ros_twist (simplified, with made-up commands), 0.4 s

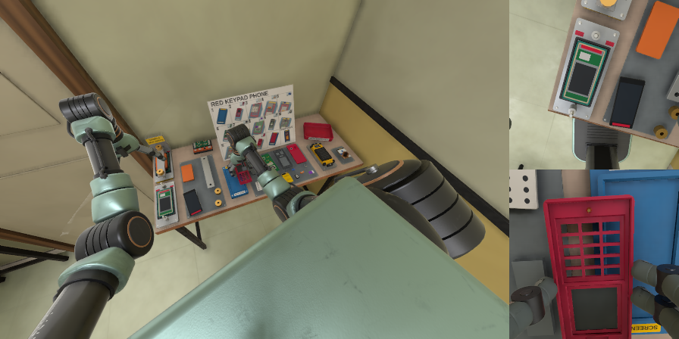R 525 -255 54, 0 0 -100, 25 97 0, 56, tips 0 -37 145, 12 36 146, -12 36 146. L 626 89 244, 0 0 -100, 0 -100 0, 126, tips 0 75 145, 12 -74 147, -12 -74 147. Base. Head -35 55. Camera 114 -42 735, 46 -32 -82, -57 -82 0

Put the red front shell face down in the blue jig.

right_twist: {linear: {x: 0.001, y: 0.096, z: -0.010}, angular: {x: 0.00, y: 0.00, z: -0.01}}
right_gripper: {position: 0.041}
right_thumb: {thumb_x: 0.000, thumb_y: 0.000, thumb_z: 0.000}
right_index: {index_x: 0.000, index_y: 0.000, index_z: 0.000}
right_middle: {middle_x: 0.000, middle_y: 0.000, middle_z: 0.000}
left_twist: {linear: {x: 0.000, y: 0.001, z: 0.000}, angular: {x: 0.00, y: 0.00, z: 0.00}}
left_gripper: {position: 0.126}
left_thumb: {thumb_x: 0.000, thumb_y: 0.000, thumb_z: 0.000}
left_index: {index_x: 0.000, index_y: 0.000, index_z: 0.000}
left_middle: {middle_x: 0.000, middle_y: 0.000, middle_z: 0.000}
cmd_vel: {linear: {x: 0.000, y: 0.000}, angular: {z: 0.000}}
head: {pan: 0.00, tilt: 0.00}
